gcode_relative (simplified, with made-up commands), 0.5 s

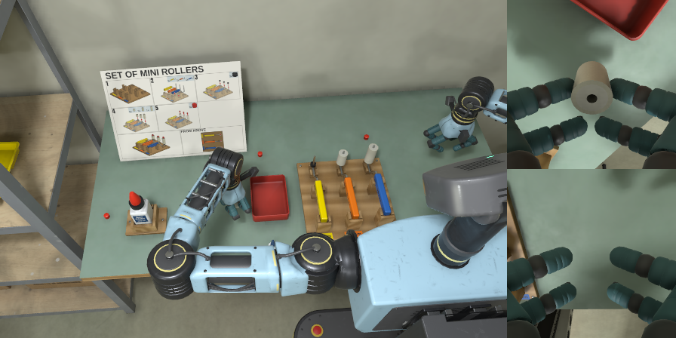R 468 -220 987, 0 0 -100, 0 -100 0, 28, tips 19 -22 109, 19 22 109, -19 22 109, -19 -22 109. L 360 406 918, -1 1 -100, -87 -50 0, 22, tips 19 19 108, 19 -19 109, -19 -11 105, -19 11 105. Base. Camera -212 357 1992, 54 -2 -84, -7 -100 -2

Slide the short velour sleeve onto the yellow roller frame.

T1 G91 G1 X0.0 Y0.0 Z0.0 A0.0 B0.0 C0.0 S28.2
T2 G91 G1 X64.3 Y-115.5 Z27.2 A0.0 B0.0 C0.0 S7.5
